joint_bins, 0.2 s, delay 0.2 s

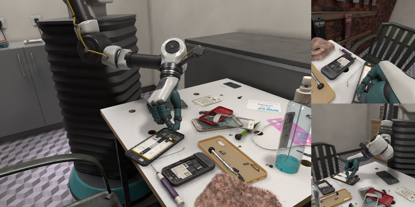R joints 14 6 74 -40 -87 127, 453 -412 43, 35 -23 -91, -47 -88 4, 0, tips 16 40 122, 17 51 122, 6 44 72, -10 40 65, -21 39 58. Torso joints 358. Camera 578 -917 353, -30 86 -42, 95 30 -5

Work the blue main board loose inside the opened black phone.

124 126 129 121 136 140 10 127 123 130 127 134 130 128 128 129 128 128 129 128 128 129 128
